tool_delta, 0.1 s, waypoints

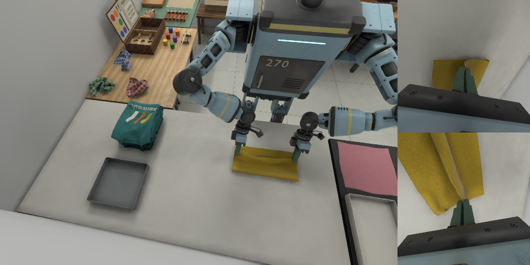R 165 897 419, -11 86 -50, -16 -51 -84, 3. L 444 900 383, -9 87 -48, -15 -49 -86, 3. Base. Camera 1741, -3 86 52, 100 3 0

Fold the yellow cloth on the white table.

R499481499501500500503 L500481500501500500503 B500500500
